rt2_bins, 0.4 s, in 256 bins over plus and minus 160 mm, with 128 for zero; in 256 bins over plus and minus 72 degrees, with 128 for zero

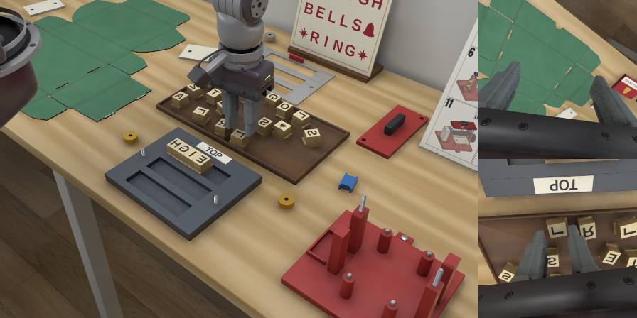R 402 -347 849, -1 0 -100, 28 96 0, 30. L 458 198 1052, 0 0 -100, 0 100 0, 94. Base. Camera -277 -563 1396, 71 23 -66, 30 -95 -1

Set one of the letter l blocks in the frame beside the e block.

0 128 128 113 129 128 129 174 128 128 128 128 128 128 0 128 128 128
